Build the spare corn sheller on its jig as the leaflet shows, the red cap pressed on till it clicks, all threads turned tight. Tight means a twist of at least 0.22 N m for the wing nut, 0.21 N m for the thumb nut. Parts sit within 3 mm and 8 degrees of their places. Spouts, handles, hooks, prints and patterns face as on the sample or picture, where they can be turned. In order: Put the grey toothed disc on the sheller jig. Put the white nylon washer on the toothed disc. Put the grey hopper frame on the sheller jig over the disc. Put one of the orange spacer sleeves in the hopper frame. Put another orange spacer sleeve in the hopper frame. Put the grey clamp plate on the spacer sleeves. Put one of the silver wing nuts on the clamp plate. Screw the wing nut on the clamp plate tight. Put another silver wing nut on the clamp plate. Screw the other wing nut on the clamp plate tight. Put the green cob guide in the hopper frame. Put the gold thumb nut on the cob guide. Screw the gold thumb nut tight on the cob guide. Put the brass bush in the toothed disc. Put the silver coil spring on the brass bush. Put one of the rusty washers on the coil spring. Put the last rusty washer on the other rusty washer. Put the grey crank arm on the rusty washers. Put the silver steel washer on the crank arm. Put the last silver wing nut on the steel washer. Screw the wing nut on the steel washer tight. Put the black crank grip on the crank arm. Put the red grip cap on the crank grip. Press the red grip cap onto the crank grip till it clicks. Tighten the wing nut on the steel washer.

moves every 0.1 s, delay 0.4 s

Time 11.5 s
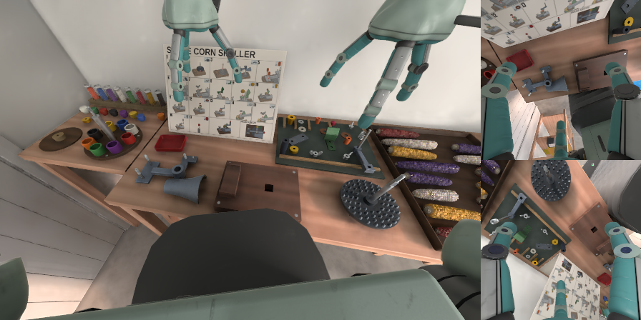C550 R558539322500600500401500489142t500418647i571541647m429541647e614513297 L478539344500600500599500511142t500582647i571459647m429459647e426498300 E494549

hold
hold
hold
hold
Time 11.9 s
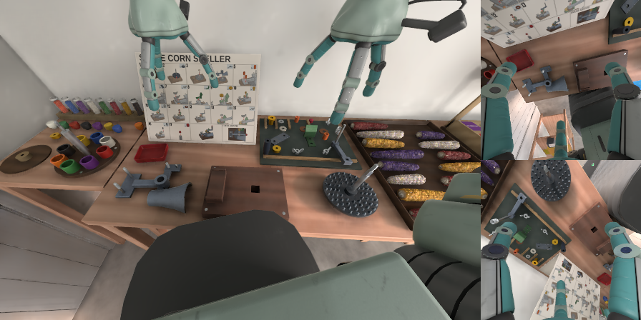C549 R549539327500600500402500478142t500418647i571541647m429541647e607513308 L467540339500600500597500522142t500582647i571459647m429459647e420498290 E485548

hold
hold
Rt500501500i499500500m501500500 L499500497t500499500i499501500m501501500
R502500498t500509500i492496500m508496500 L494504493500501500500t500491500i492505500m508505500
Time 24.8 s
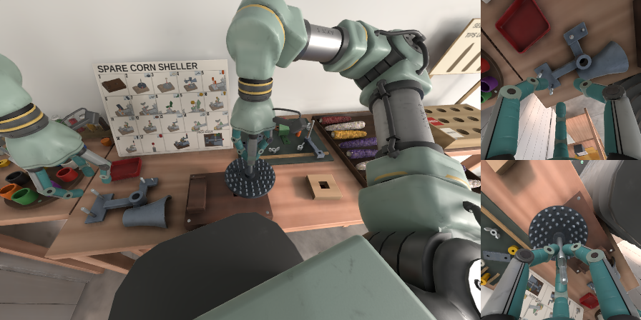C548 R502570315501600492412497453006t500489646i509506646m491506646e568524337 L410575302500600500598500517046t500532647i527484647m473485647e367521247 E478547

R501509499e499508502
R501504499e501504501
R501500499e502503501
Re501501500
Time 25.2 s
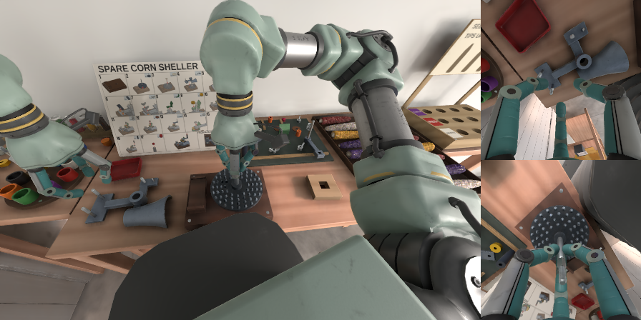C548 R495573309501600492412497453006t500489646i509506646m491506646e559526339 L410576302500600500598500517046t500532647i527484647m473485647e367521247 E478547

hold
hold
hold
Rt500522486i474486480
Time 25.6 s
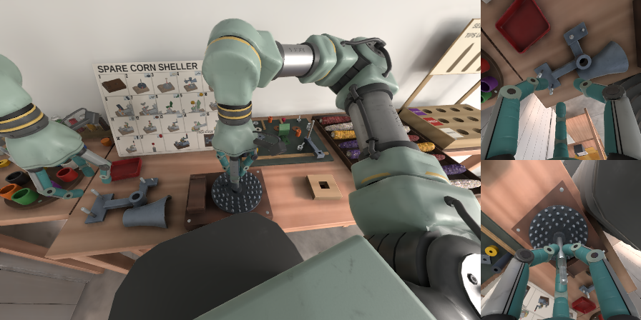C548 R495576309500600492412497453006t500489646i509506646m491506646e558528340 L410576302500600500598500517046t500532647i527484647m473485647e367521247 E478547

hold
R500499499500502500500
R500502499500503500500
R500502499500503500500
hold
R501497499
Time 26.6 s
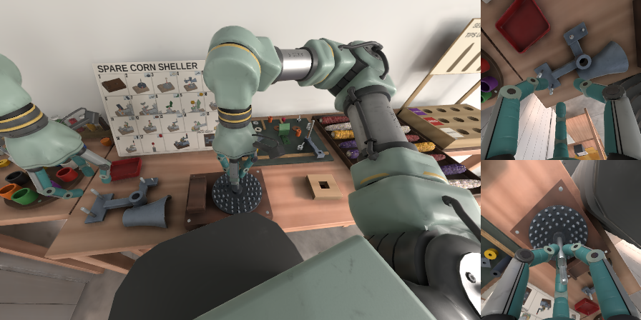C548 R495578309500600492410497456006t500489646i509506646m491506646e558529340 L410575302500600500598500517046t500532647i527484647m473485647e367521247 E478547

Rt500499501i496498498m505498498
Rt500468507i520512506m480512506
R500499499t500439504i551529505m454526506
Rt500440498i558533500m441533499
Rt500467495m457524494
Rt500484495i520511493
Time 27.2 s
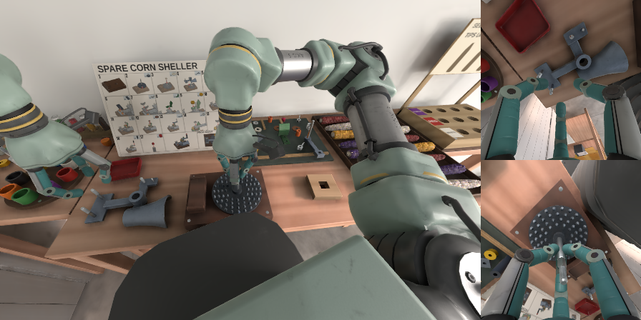C548 R495578309500600492410497456007t500488646i509505646m490506646e558530340 L410575302500600500598500517046t500532647i527484647m473485647e367521247 E478547

hold
Rt500495498
Rt500497499
hold
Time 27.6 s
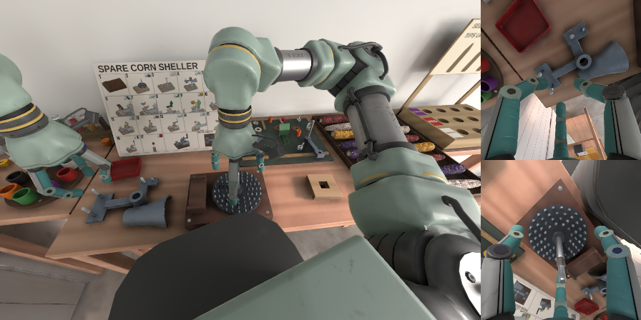C548 R495578309500600492410497456132t500425649i564537650m437536650e558530341 L410575303500600500598500517046t500532647i527484647m473485647e367521247 E478547

R503499502500499500500t500512500i492496500m507496500
R507499507500496500500i489494500m510494500
R513499516501492501500t500511500i489494500m510495500
R518499524501487501500t500507500i490494500m509495500
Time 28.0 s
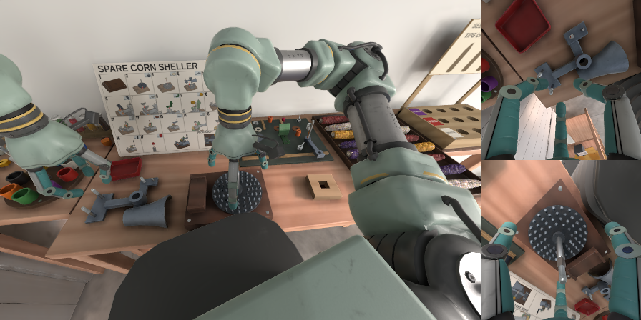C548 R495578309500600492410497456142t500417647i571540646m430541647e558530341 L410575302500600500598500517046t500532647i527484647m473485647e367521247 E478547

R523499531501484501500t500506500i489494500m509495500
R526499535501481501500t500505499i489494500m509494499
R527499538502480501500t500506499i490494500m509495499
R527500540502479501500t500507500i490494500m510494500
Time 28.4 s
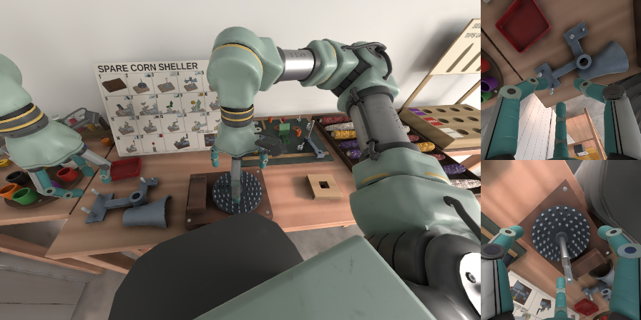C548 R496578310500600492411497454127t500429647i562535647m438536647e561530340 L410575302500600500598500517046t500532647i527484647m473485647e367521247 E478547

R525499541502479501500t500508500i489494499m511494500
R523499541501479501500t500509500i490494495m511494498
R520499542502479501500t500509500i490494490m510494493
R517499542502479501500t500509500i489494488m511494489
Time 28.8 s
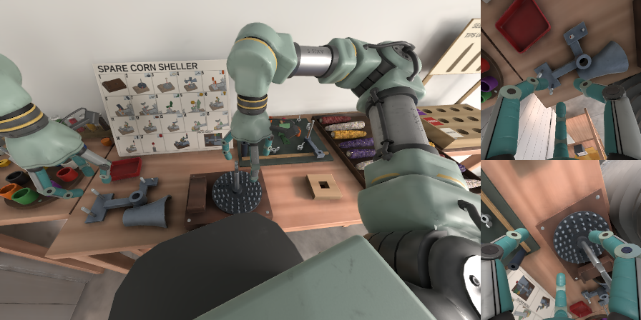C548 R504579322500600493423496436101t500437646i548527647m450529646e573529337 L410575302500600500598500517046t500532647i527484647m473485647e367521247 E478547

R515500543502479501500t500511497i490495491m511494489
R513499544502479501500t500512492i496498496m508495493
R511499544502479501500t500512489i497498499m503498497
R509499545502479500500t500512490m502499499
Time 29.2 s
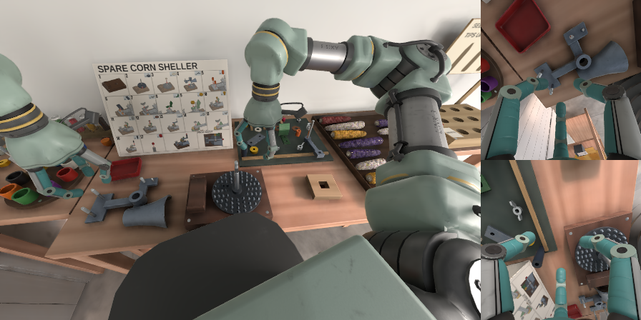C548 R512579337500600494441496419073t500448646i534519641m464521644e581528334 L410575302500600500598500517046t500532647i527484647m473485647e367521247 E478547

R507499545502479500500t500508497i497498498m504498498
R504499546502479500500t500503502i490494495m510494495
R501499546502478501500t500496502i501500500m500499500
R499499547502478501500t500500497i503502502m497501502
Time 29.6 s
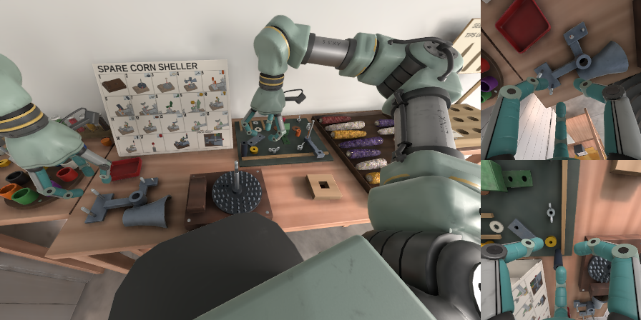C548 R516579350500600496459496409050t500462641i526515633m474515633e583527333 L410575302500600500598500517046t500532647i527484647m473485647e367521247 E478547

R498501546502479500500
R497504544502481500500t500503497i502501501
R497511539502483500500t500503498i493496497m506497497
R498520532502486500500t500502500i500500499m500501500
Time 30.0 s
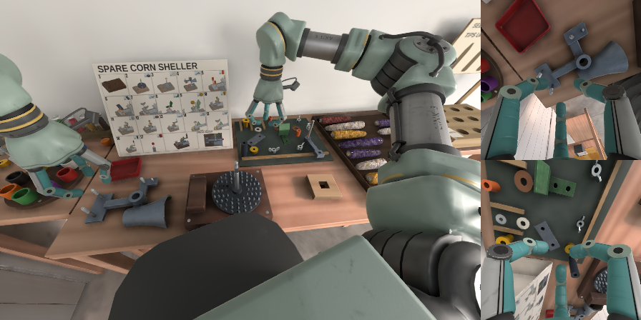C548 R518579368500600497486497401035t500469637i520511630m480511630e579526334 L410575302500600500598500517046t500532647i527484647m473485647e367521247 E478547

R499528522501489500500t500501500i501501500
R500534514501493500500
R499533507i502501501
R500529502m499500500
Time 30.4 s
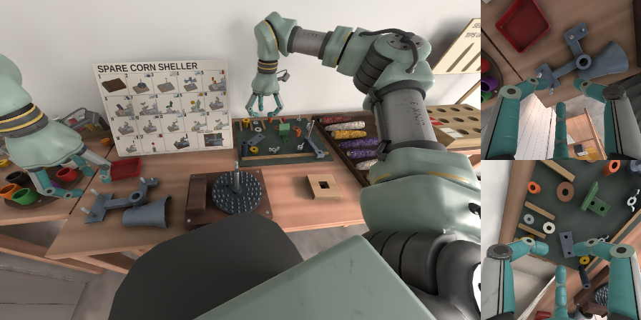C548 R517581383500600499509499400038t500471633i523513632m477513632e570526337 L410575302500600500598500517046t500532647i527484647m473485647e367521247 E478547

R500520500
hold
R500503498
hold
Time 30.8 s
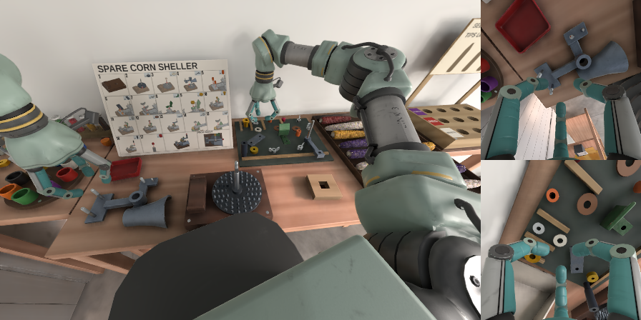C548 R517591389500600499519499402039t500472633i524514632m477514633e567532339 L410575302500600500598500517046t500532647i527484647m473485647e367521247 E478547

hold
R500499499
hold
hold
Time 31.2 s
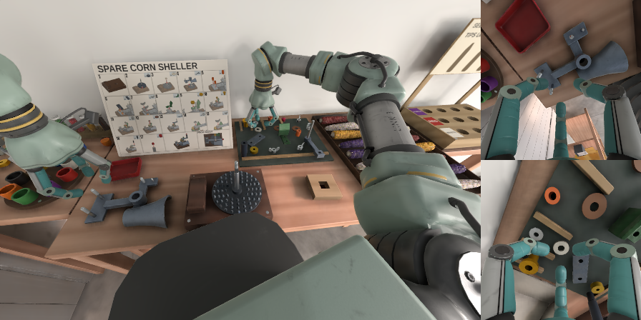C548 R517597390500600500519499402040t500472633i524514632m476514633e567535340 L410575302500600500598500517046t500532647i527484647m473485647e367521247 E478547

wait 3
R499503497
R498508496501499500500
R498512496
R499514498
R499514498
R500513499
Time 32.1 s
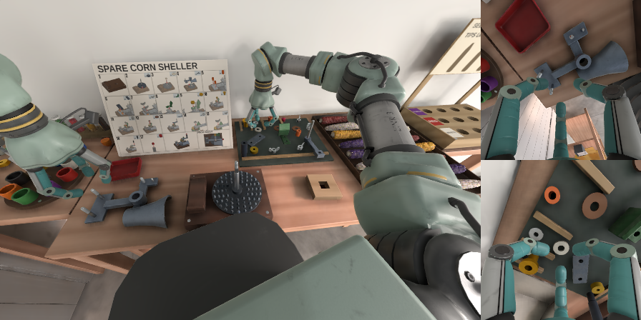C548 R517597390500600500519500402040t500472633i524514632m476514633e567535340 L410575302500600500598500517046t500532647i527484647m473485647e367521247 E478547

R500508499
hold
hold
Rt500505500i497498500m503498500
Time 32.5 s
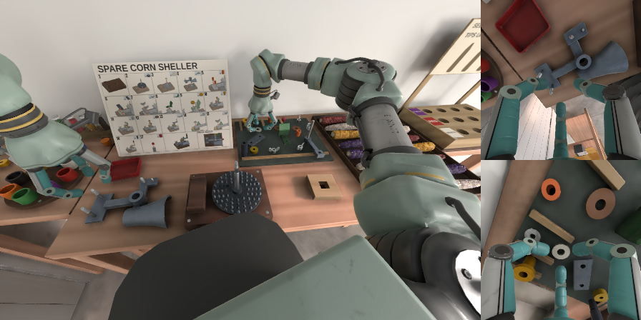C548 R516601389500600500520500402040t500472633i524514632m476514633e567538340 L410575302500600500598500517046t500532647i527484647m473485647e367521247 E478547

Ri496498500m504498500
Rt500505500
Rt500503500i496498500m504498500
Ri496498500
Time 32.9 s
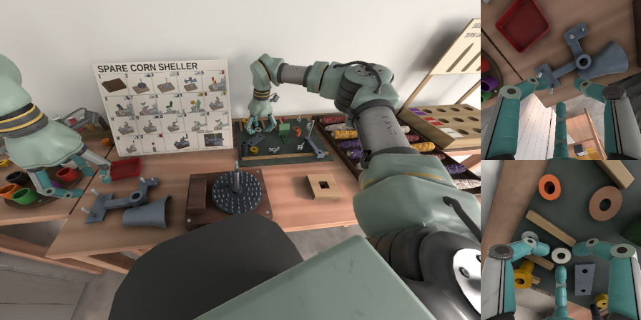C548 R516604389500600500520500402040t500473633i524514632m476514632e567539341 L410575302500600500598500517046t500532647i527484647m473485647e367521247 E478547

Rt500502500m504498500
Rt500503500i496498500m504498500
Rt500503500i499499500
Rt500500499i499499499m501499499
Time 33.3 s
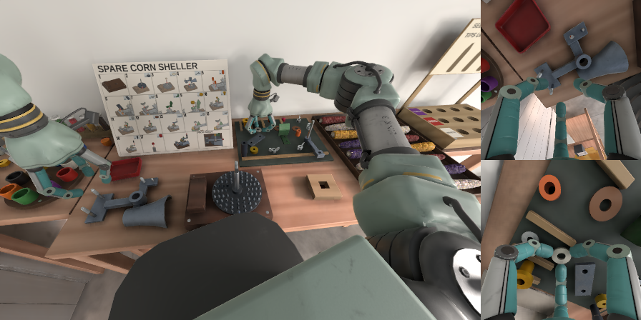C548 R516604389500600500520500402029t500479632i519511632m481511632e567539341 L410575302500600500598500517046t500532647i527484647m473485647e367521247 E478547

Rt500501498i496497497m504498497
hold
Ri496498498m503498498
hold
hold
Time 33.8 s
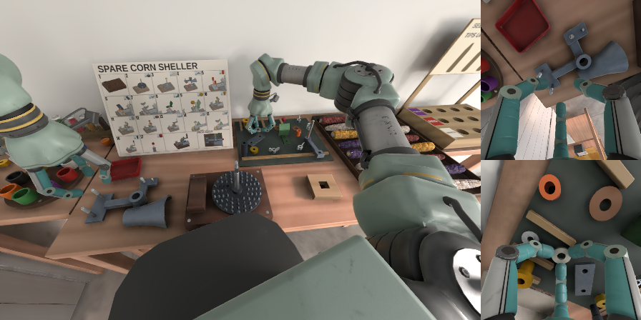C548 R516604389500600500520500402025t500480632i518510632m483510632e567539341 L410575302500600500598500517046t500532647i527484647m473485647e367521247 E478547

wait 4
R500489497
R499480493
R495470481
R490467467
R486467452
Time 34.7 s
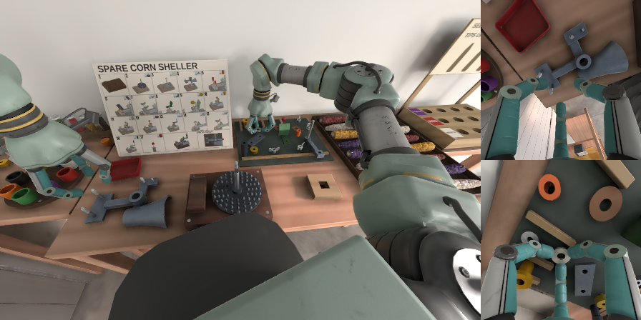C548 R516604389500600500520500402024t500479632i517510632m483510632e567539341 L410575302500600500598500517046t500532647i527484647m473485647e367521247 E478547

R483468444
R482469439499500500500
R482469438
R482469437
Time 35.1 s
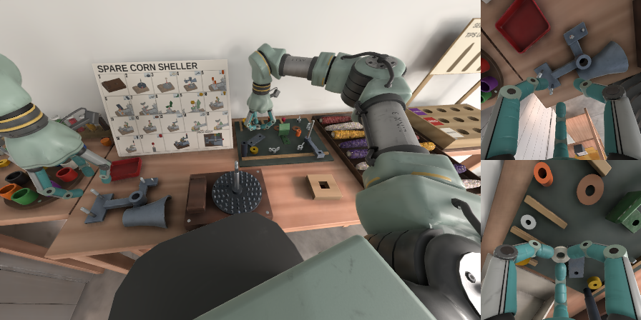C548 R514595382500600501520501402024t500479632i517509632m483509632e570535339 L410575302500600500598500517046t500532647i527484647m473485647e367521247 E478547

R482469437
R482469437
R482469438e489480497
R482469438499500501500e485479497
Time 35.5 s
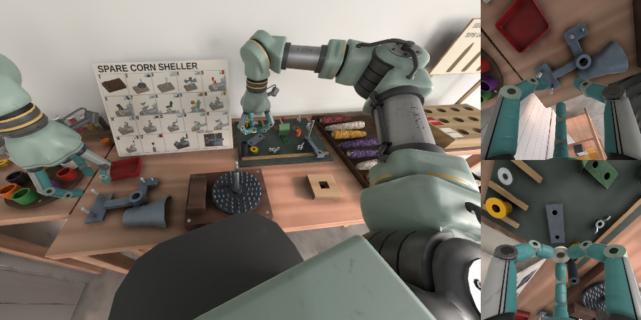C548 R509587365500600501520501402024t500479632i517509632m483509632e573529337 L410575302500600500598500517046t500532647i527484647m473485647e367521247 E478547

R482469438
R482469437
R482470438
R483472442
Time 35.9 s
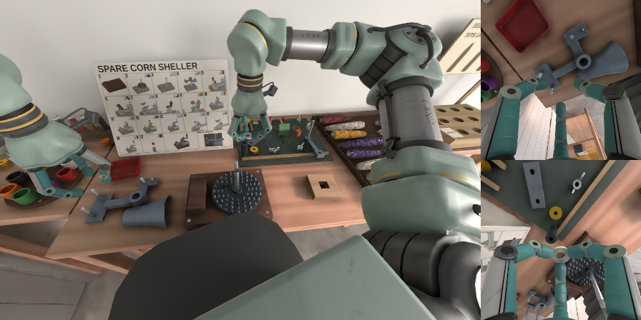C548 R503577344500600501520501402024t500479632i517509632m483509632e572523335 L410575302500600500598500517046t500532647i527484647m473485647e367521247 E478547

R485476448
R489487462
R494498476
R498504489
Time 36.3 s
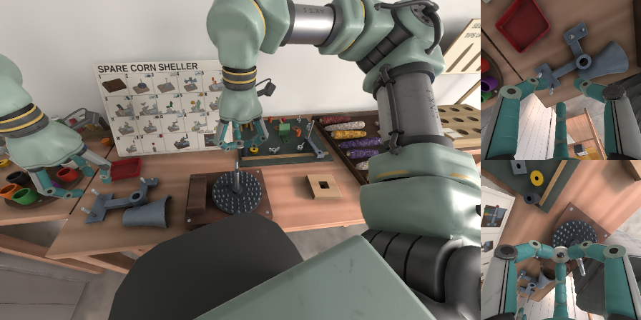C548 R497567324499600500520500402024t500479632i517510632m483509632e566515334 L410575302500600500598500517046t500532647i527484647m473485647e367521247 E478547

hold
R501501499
hold
hold
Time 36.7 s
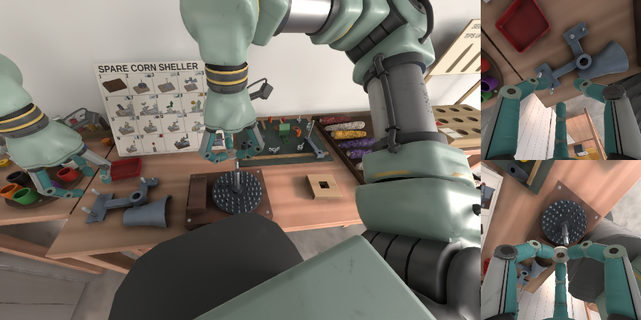C548 R492562309500600500520500402024t500479632i517509632m483509632e558511334 L410575303500600500598500517046t500532647i527484647m473485647e367521247 E478547

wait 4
R501499500
hold
hold
hold
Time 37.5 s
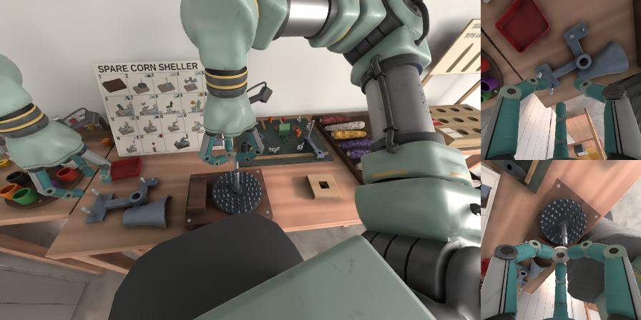C548 R492562309500600500520500402024t500479632i517509632m483509632e557512334 L410575302500600500598500517046t500532647i527484647m473485647e367521247 E478547

hold
R501499499
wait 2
R507505499500501499500
R511511498501501499500
R511518498
R507523498501500499500
R502529499
R501533499
R500536499
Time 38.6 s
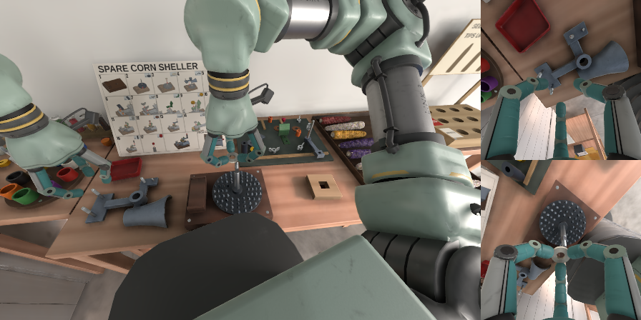C548 R493563309500600500519500402024t500479632i517509632m483509632e558512335 L410575303500600500598500517046t500532647i527484647m473485647e367521247 E478547

R501536499
R501534499
R501529499
R500519499i497498498m504499498
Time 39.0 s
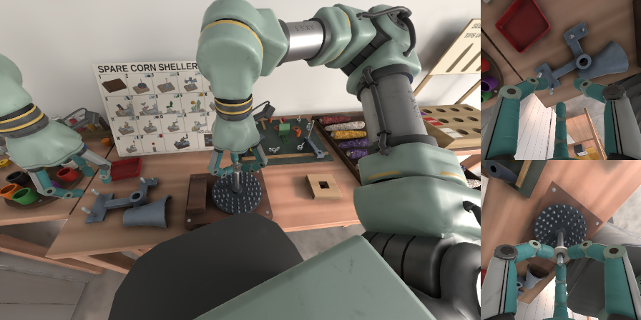C548 R495573309501600501519500402024t500479632i517509632m483509632e558518337 L410575303500600500598500517046t500532647i527484647m473485647e367521247 E478547

hold
hold
R501499499
hold
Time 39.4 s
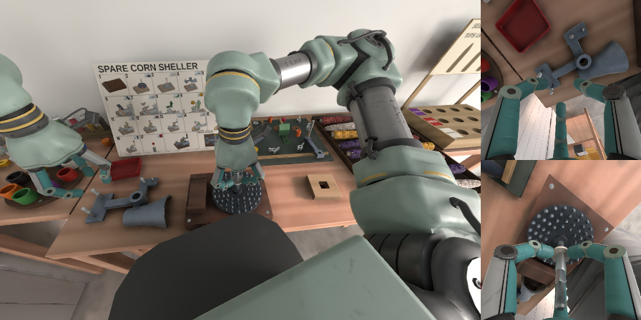C548 R495584309501600501519500402024t500479632i517509632m483509632e557526340 L410575302500600500598500517046t500532647i527484647m473485647e367521247 E478547

hold
Rt500501500i499499499m502499499
Rt500499500i499500500m500499500
Rt500498500i501501500m499501500
Rt500497500i503502500m497502500
Rt500496500i505503500m495503500
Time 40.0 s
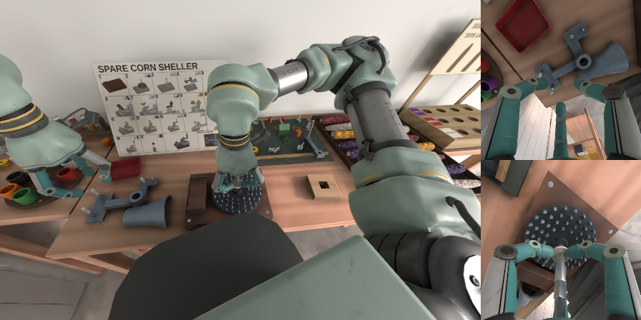C548 R495588309501600501519500402024t500479632i517509632m483509631e557527340 L410575302500600500598500517046t500532647i527484647m473485647e367521247 E478547

Ri504503501m496503501
Ri503502501m497502501
Rt500499501
hold
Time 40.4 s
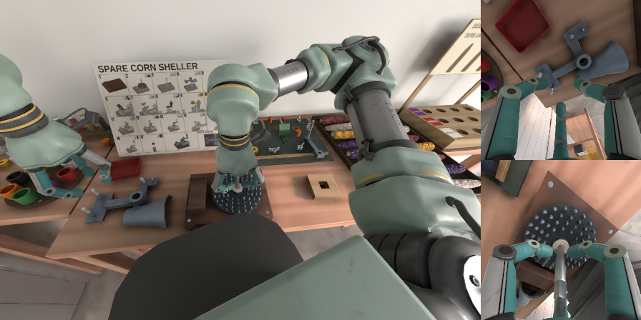C548 R495588309501600501519500402027t500477632i518510632m482510631e557527340 L410575302500600500598500517046t500532647i527484647m473485647e367521247 E478547

hold
R501497499
R501495499
R501494499
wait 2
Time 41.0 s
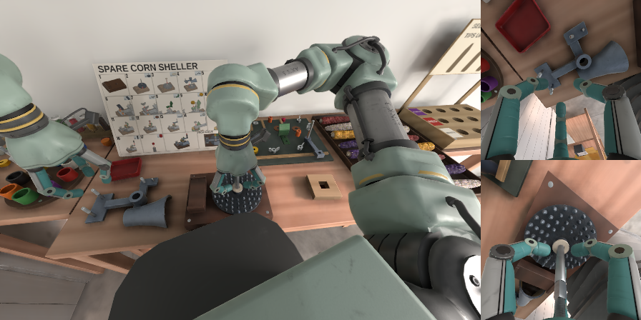C548 R495588309501600501519500402036t500474633i522513632m478513632e557527340 L410575302500600500598500517046t500532647i527484647m473485647e367521247 E478547

hold
hold
Rt500494505i506504506m494504506
Rt500481511i521512514m479512514
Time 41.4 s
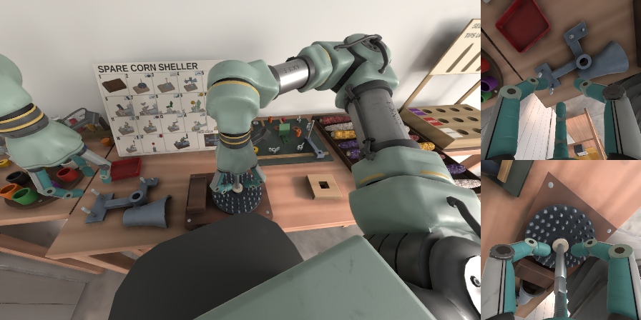C548 R495586309501600501519500402036t500474633i522513632m478513632e557526340 L410575302500600500598500517046t500532647i527484647m473485647e367521247 E478547

Rt500461515i533519515m467519515
Rt500457509i537521508m463521508
Rt500467501m475515501
Rt500482497i516509497m483510497
Rt500492498m492505498
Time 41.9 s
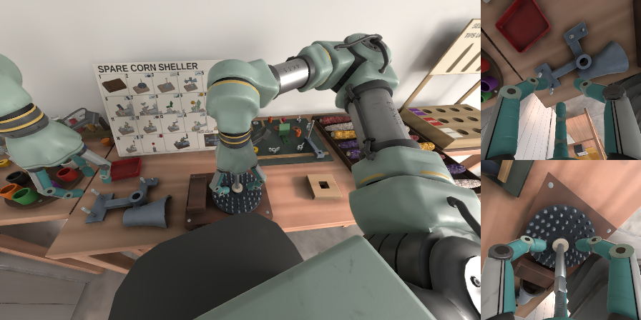C548 R495586309501600501519500402065t500461642i536521644m465520643e557526340 L410575302500600500598500517046t500532647i527484647m473485647e367521247 E478547

hold
hold
Ri501501500
R500494500t500513500i492496500m508495500 L504501500
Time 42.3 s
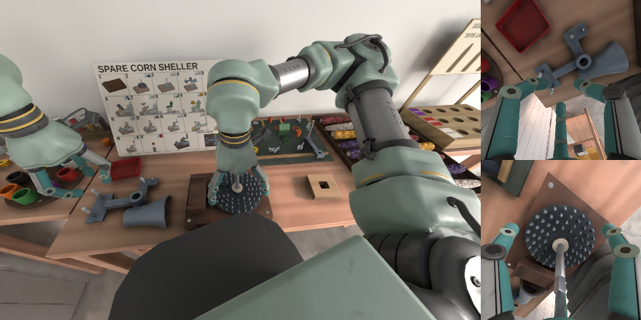C548 R495586309501600501519500402142t500420647i568539647m432540647e557526340 L410575302500600500598500517046t500532647i527484647m473485647e367521247 E478547

R501485502i489494500m511494500 L511505501
R502478512t500511500i490494500m510494500 L520510502
R504477528t500507500i490494500m509495500 L529515503
R506480546t500505500i490494500m510494500 L533519503
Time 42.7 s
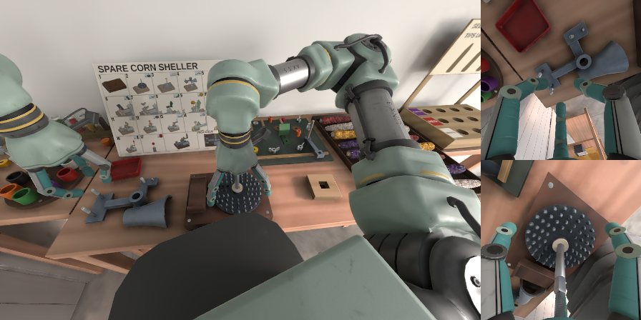C548 R495586309501600501519500402142t500418647i570541646m429541647e557526340 L410575302500600500598500517046t500532647i527484647m473485647e367521247 E478547

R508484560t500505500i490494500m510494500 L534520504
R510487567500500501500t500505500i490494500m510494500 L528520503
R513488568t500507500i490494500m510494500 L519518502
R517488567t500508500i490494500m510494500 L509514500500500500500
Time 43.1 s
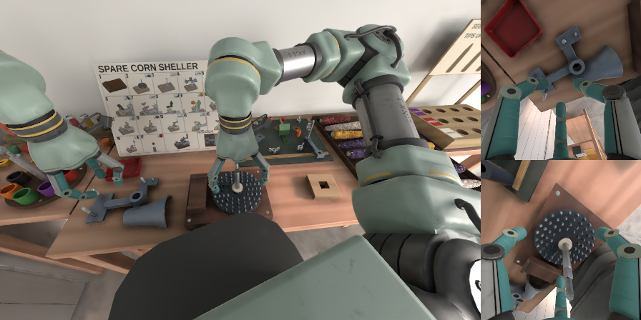C548 R495581312501600501519500402119t500433647i558533647m442534647e560523339 L415578303500600500598500517046t500532647i527484647m473485647e369522251 E478547

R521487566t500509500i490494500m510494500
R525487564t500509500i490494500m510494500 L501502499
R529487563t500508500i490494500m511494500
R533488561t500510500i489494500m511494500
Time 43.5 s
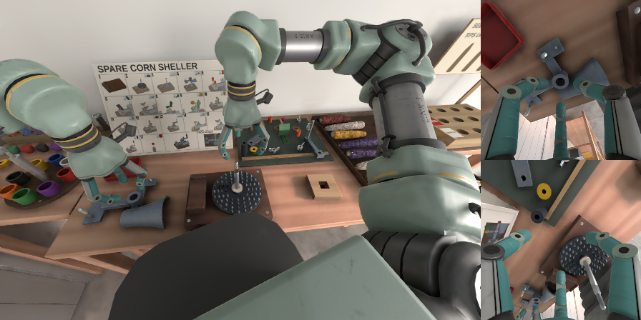C548 R499576336500600499519499402091t500441647i543525647m456525647e568521336 L425586305500600500598500517046t500532647i527484647m473485647e372526259 E478547

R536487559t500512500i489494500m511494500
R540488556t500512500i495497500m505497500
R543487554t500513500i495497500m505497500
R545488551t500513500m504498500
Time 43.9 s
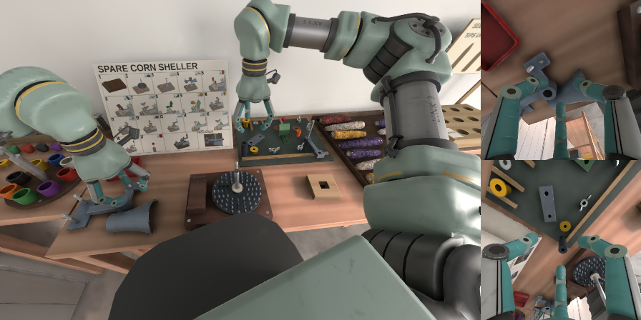C548 R506572355500600499519499402068t500451647i533519647m466519647e572520334 L425588305500600500598500517046t500532647i527484647m473485647e372527260 E478547

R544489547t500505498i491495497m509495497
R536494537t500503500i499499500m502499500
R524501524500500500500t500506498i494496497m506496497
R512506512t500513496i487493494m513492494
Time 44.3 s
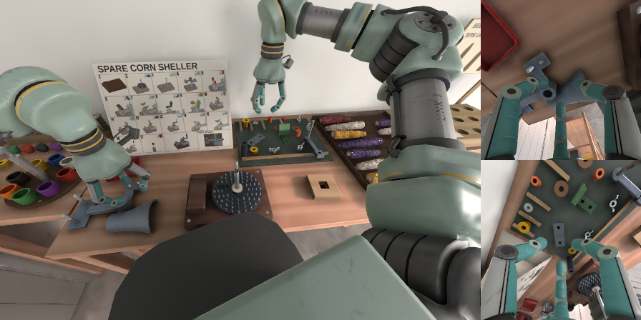C548 R518569375500600499519500402044t500466647i524514647m476514647e574518333 L425588305500600500598500517046t500532647i527484647m473485647e372527260 E478547

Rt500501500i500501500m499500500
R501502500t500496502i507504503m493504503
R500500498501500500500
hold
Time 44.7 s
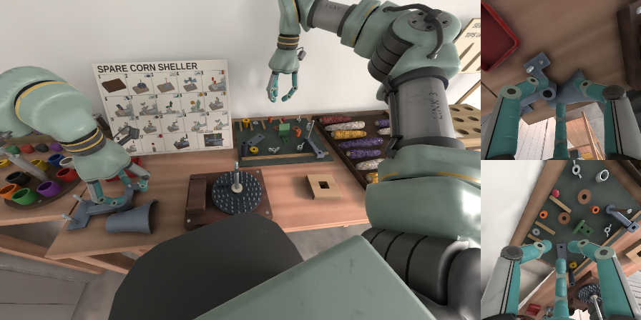C548 R531567389500600500519500402030t500475646i519511646m482511646e573518333 L425588305500600500598500517046t500532647i527484647m473485647e372527260 E478547

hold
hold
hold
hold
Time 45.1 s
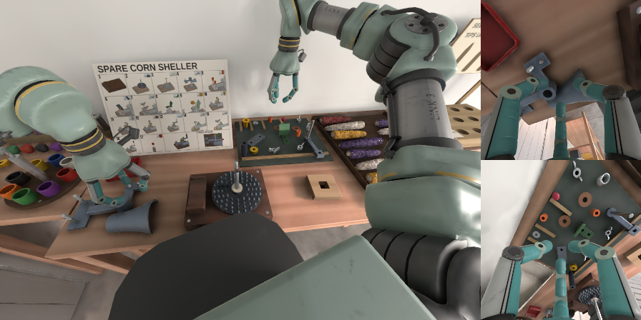C548 R532568391500600500519500402031t500476646i520512646m480511646e573519333 L425588305500600500598500517046t500532647i527484647m473485647e372527260 E478547

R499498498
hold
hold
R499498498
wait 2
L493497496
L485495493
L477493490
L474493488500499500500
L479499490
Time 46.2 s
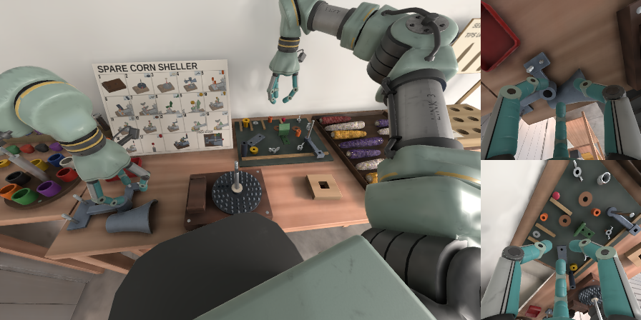C548 R532568390500600500519500402033t500475647i521512646m479512647e573519333 L425588305500600500598500517046t500532647i527484647m473485647e372527260 E478547

L487505494
L495506497
hold
hold
